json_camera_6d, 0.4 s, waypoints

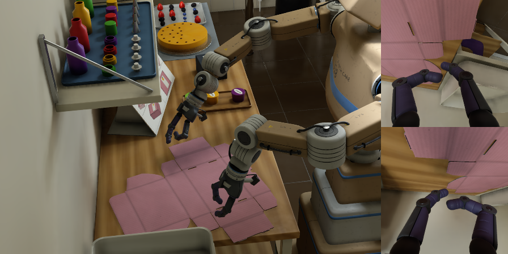R -73 44 1912, -54 83 13, 47 42 -78, 0, tips 0 0 146, 0 12 108. L 81 249 1615, -30 80 53, 38 61 -70, 0, tips 0 0 146, 0 -12 108. Base. Camera 1237, -6 -81 -59
{"right": {"position": [-0.073, 0.044, 1.912], "rotation": [0.700, 0.357, 0.618, 0.469, 0.423, -0.775], "gripper": 0.000, "thumb": [0.000, 0.000, 0.146], "index": [0.000, 0.012, 0.108]}, "left": {"position": [0.081, 0.249, 1.615], "rotation": [0.878, 0.011, 0.479, 0.375, 0.605, -0.702], "gripper": 0.000, "thumb": [0.000, 0.000, 0.146], "index": [0.000, -0.012, 0.108]}, "base": [0.000, 0.000, 0.000]}

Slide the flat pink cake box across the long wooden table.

{"right": {"position": [-0.071, 0.070, 1.930], "rotation": [0.693, 0.359, 0.625, 0.474, 0.427, -0.770], "gripper": 0.000, "thumb": [0.000, -0.001, 0.145], "index": [0.000, 0.012, 0.109]}, "left": {"position": [0.083, 0.275, 1.633], "rotation": [0.882, 0.015, 0.470, 0.365, 0.609, -0.704], "gripper": 0.000, "thumb": [0.000, 0.000, 0.146], "index": [0.000, -0.012, 0.108]}, "base": [0.000, 0.000, 0.000]}
